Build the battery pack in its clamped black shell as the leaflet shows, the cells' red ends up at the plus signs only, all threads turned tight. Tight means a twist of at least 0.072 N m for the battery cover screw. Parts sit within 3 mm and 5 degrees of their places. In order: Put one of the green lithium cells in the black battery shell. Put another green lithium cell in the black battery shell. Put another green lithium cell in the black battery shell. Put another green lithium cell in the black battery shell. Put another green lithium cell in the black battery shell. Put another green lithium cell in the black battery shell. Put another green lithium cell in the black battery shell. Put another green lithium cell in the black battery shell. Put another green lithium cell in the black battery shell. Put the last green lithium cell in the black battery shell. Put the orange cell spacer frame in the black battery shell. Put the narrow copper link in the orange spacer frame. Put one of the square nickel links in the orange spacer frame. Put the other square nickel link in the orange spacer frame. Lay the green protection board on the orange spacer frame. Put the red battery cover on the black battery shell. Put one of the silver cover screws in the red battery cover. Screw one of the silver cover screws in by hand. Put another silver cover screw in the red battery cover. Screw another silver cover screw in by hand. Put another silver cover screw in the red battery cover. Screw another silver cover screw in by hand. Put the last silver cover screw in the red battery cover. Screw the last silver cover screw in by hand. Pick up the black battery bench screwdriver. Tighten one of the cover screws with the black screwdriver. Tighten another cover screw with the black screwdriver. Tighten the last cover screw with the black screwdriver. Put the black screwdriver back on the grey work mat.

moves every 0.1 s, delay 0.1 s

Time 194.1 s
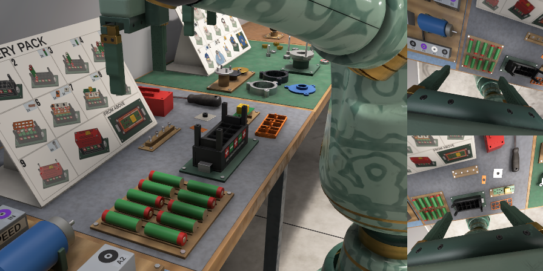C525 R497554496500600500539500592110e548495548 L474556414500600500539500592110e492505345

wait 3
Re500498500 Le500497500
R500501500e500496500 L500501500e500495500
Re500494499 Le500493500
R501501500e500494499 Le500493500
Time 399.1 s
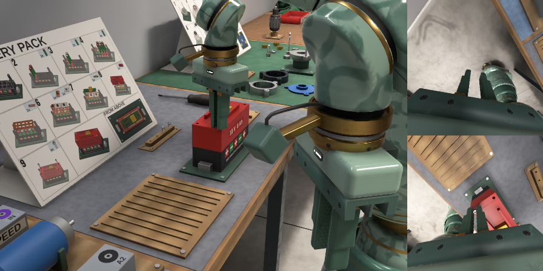C525 R506594457500600499434501576008e511524529 L530578341500600500480500598022e598542328

hold
R501500500501504500500
R501500500500525500500
R501500500500548500500
R501500500500559500500
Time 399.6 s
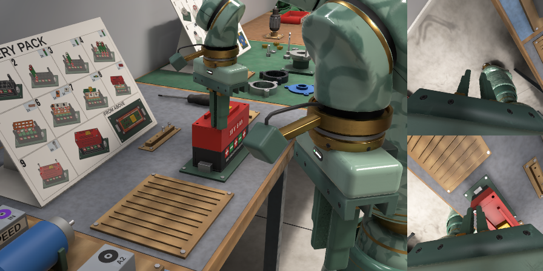C525 R506594457500600500454500589008e511524528 L530578342500600500480500598022e598543328

R501500500500561500500
R501500500500562500500e497512502
R501500499499562500500
R501500499499562500500
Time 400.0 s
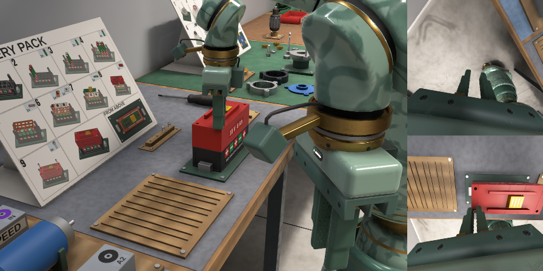C525 R506594457500600501541499591008e510528529 L530578342500600500480500598022e598542328

R501500499499562500500
R501500499499562500500
R501500499499562500500
R500500499499561500500
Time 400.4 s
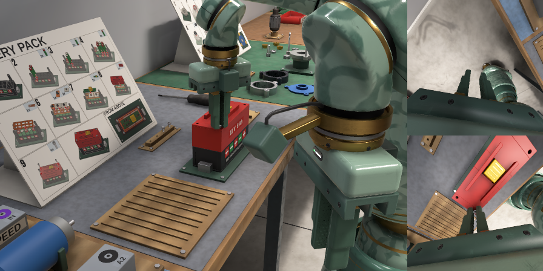C525 R507594458500600500597500525008e509532530 L530578342500600500480500598022e598542328

R500500498500561500500
R500500498500562500500
R500500498499562501500
R500500499499562501500e498516501
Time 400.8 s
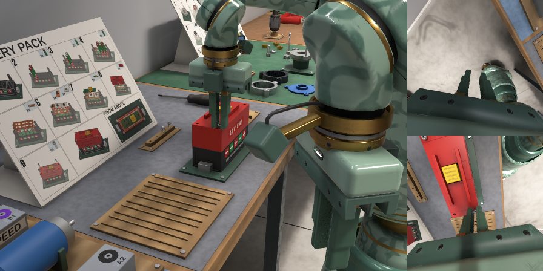C525 R507594457501600501580500440008e508536530 L530578342500600500480500598022e598542328

R499500499499562500500
R499499499500562500500
R499499499500562501500
R499499499500562501500
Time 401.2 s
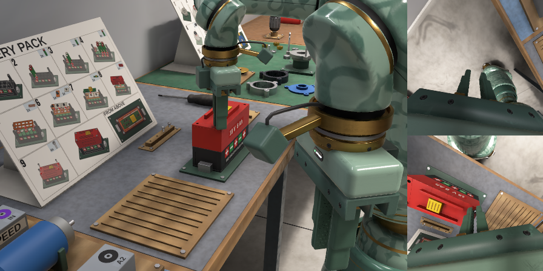C525 R507593457501600501503501400008e508542529 L530578341500600500480500598022e598543328

R499499499500562501500
R499499500500562500500e500519498
R499499500500562500500
R499499500500562501500
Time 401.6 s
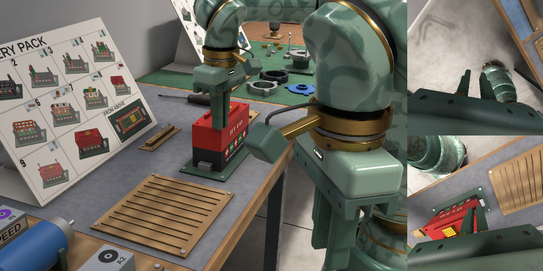C525 R507593457500600501424501435008e508549529 L530578341500600500480500598022e598542328

R500499500500562501500
R500499500500562501500
R500499500499557500510
R500499500499536500507
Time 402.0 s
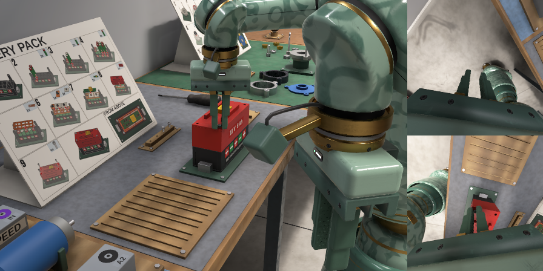C525 R506593457500600501402500519008e508556527 L530578341500600500480500598022e598542328

R501500500500514500500
R501500500
R501500500500496500500
R500500501500475500500
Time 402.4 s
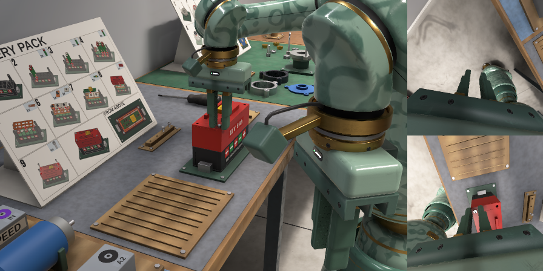C525 R506593457500600500408500540015e508556527 L530578341500600500480500598022e598542328

R500500501500452500500
R501499500500440500500e499487503
R501499500499438500500
R500499500500438500500
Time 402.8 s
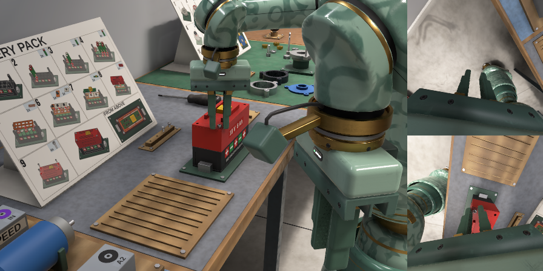C525 R506593457500600500401500484015e508552528 L530578342500600500480500598022e598542328

R500499501500439500500
R500499500500439500500
R501499500500438500500
R500499500500438500500
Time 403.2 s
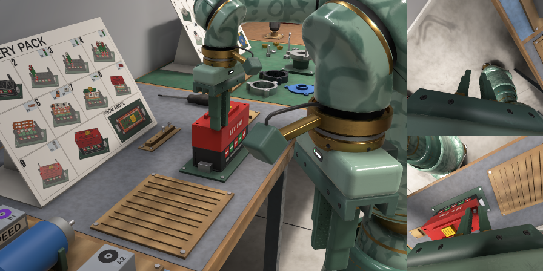C525 R506593457500600500461500408015e508543529 L530578341500600500480500598022e598542328

R500499500500439500500
R501500501500439499500
R501500501500438499500e501490501
R500499500499438500500
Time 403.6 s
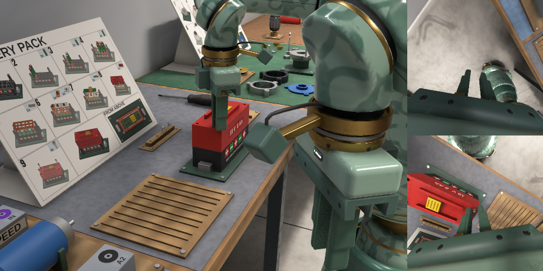C525 R507594457500600500537500407015e508538529 L530578341500600500480500598022e598542328

R500499500499438500500
R501499500500438500500
R501499500500438500500
R500500500500439500500
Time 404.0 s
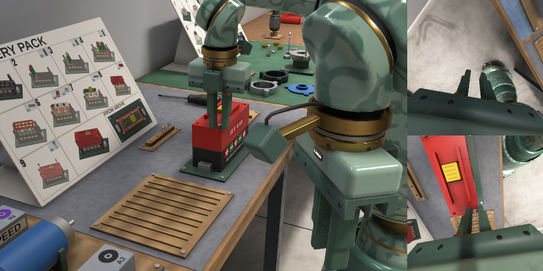C525 R507594457500600500598500483015e509532529 L530578342500600500480500598022e598542328

R500500501500439500500
R500499500500438500500
R501499500500438500500e501495500
R501500500500438500500
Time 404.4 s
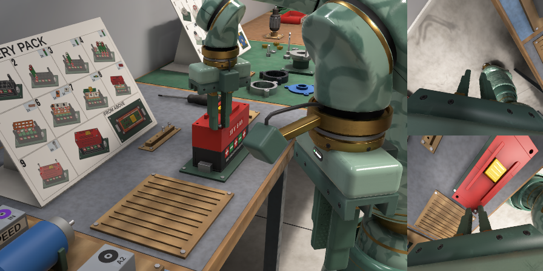C525 R506594457500600500575500566015e510528529 L530578342500600500480500598022e598542328

R500500501500438500500
R500499500500438500500
R501499500500439500500
R500499500500439500500
